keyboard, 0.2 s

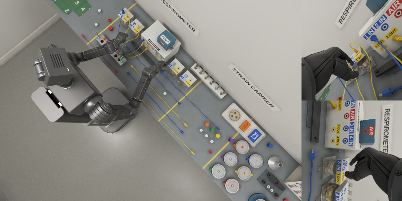R 108 1269 427, 65 75 -8, 17 -4 98, 12, tips 13 22 105, 13 56 106, 5 36 63, -9 34 55, -18 33 50. L -197 1300 684, 20 88 44, -59 47 -66, 13, tips 13 -22 104, 12 -57 105, 5 -36 62, -8 -34 56, -18 -33 50. Base. Camera 1428, 0 99 14, 100 0 0

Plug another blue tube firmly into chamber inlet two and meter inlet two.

R> d1 s1 x1 L> d1 s1 x1 B 0 -33 0.1
